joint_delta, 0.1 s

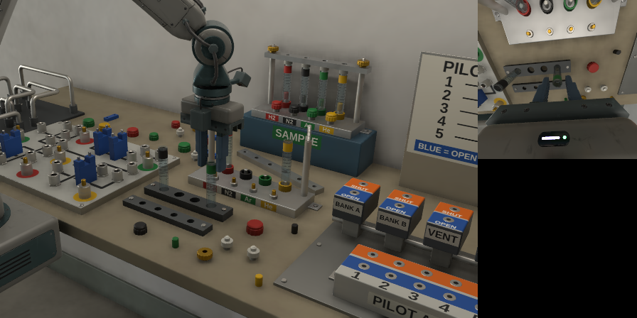R joints 27 21 -20 112 9 49 -52, 385 -312 959, 0 0 -100, 0 -100 0, 32. Torso joints 490. Base. Camera -357 -849 1369, 77 49 -40, 55 -83 3

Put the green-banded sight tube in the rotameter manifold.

R501503501504502492498500 B500500500
